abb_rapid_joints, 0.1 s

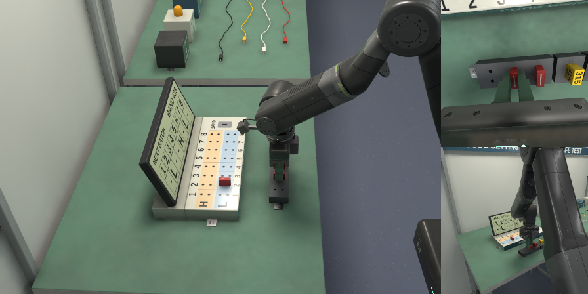R joints 20 40 89 0 51 -17, 496 -228 42, 0 0 -100, -5 -100 0, 11. Torso joints 385. Base. Camera 544 747 947, 7 -77 -64, -100 -4 -7
MoveAbsJ [19.9,39.6,88.9,-0.2,51.3,-17.0], vmax, fine, tool0;
g_MoveTo 10.7;
Set_torso [385.4];
Set_base [0.0,0.0,0.0];

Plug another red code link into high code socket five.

MoveAbsJ [19.9,39.2,88.8,-0.2,51.8,-17.0], vmax, fine, tool0;
g_MoveTo 0.0;
